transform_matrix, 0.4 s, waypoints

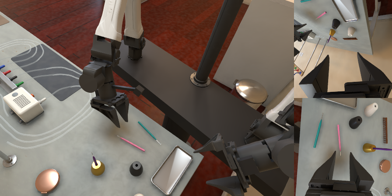R 344 -61 92, 20 44 -88, 96 10 27, 37. L 316 222 192, 63 -51 -59, 32 86 -40, 75. Camera 555 208 655, -48 -40 -78, -70 71 8
right matrix: -0.203 0.959 0.199 0.344 0.893 0.098 0.439 -0.061 0.401 0.267 -0.876 0.092; gripper: 0.037
left matrix: -0.711 0.316 0.628 0.316 -0.066 0.859 -0.507 0.222 -0.700 -0.402 -0.591 0.192; gripper: 0.075

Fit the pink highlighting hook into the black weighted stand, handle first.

right matrix: -0.258 0.965 0.048 0.350 0.897 0.221 0.383 -0.038 0.359 0.141 -0.923 0.053
